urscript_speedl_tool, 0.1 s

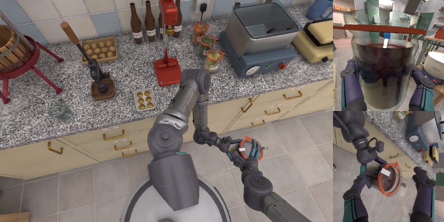R 258 569 133, 23 65 72, 59 -68 44, 81, tips 0 -46 96, 8 46 97, -8 46 97. L 293 662 147, 90 9 -43, -43 0 -90, 76, tips 0 38 97, 8 -50 96, -8 -49 96. Camera 763, 0 89 45, 100 0 0

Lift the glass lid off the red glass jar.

speedl(in_tool([-0.006, 0.021, -0.006, 0.05, -0.39, 1.02]), a=5) # right
rq_move(0) # right
set_thumb([0.000, -0.039, -0.021]) # right
set_index([0.000, 0.038, -0.017]) # right
set_middle([0.000, 0.035, -0.017]) # right
speedl(in_tool([0.000, 0.000, 0.000, 0.00, 0.00, 0.00]), a=5) # left
rq_move(67) # left
set_thumb([0.000, 0.000, 0.000]) # left
set_index([0.000, 0.000, 0.000]) # left
set_middle([0.000, 0.000, 0.000]) # left
